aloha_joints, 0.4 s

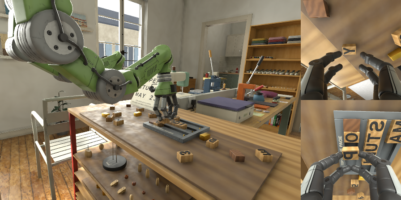R joints -15 5 35 76 101 156 115, 513 -124 73, 3 -18 -98, 99 15 0, 34, tips 18 -25 147, 18 25 147, -18 7 141, -18 -7 141. L joints 15 -8 55 62 103 159 151, 455 328 65, -15 8 -98, -52 -86 1, 44, tips 18 29 147, 18 -30 147, -18 -29 147, -18 29 147. Torso joints 713. Base. Camera 42 -614 285, 60 78 -20, 80 -60 3
[0.259, -0.135, 0.960, 1.090, 1.793, 2.773, 2.642, 0.35, 0.018, 0.029, 0.147, 0.018, -0.030, 0.147, -0.018, -0.029, 0.147, -0.018, 0.029, 0.147, -0.270, 0.080, 0.611, 1.320, 1.771, 2.727, 2.003, 0.27, 0.018, -0.025, 0.147, 0.018, 0.025, 0.147, -0.018, 0.007, 0.141, -0.018, -0.007, 0.141, 0.713, 0.000, 0.000, 0.000]

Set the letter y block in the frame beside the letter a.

[0.278, -0.113, 0.912, 1.113, 1.799, 2.766, 2.692, 0.35, 0.018, 0.029, 0.147, 0.018, -0.030, 0.147, -0.018, -0.029, 0.146, -0.018, 0.029, 0.146, -0.278, 0.097, 0.587, 1.320, 1.773, 2.733, 2.054, 0.16, 0.018, -0.008, 0.142, 0.018, 0.002, 0.139, -0.018, 0.005, 0.141, -0.018, -0.005, 0.141, 0.712, 0.000, 0.000, 0.000]
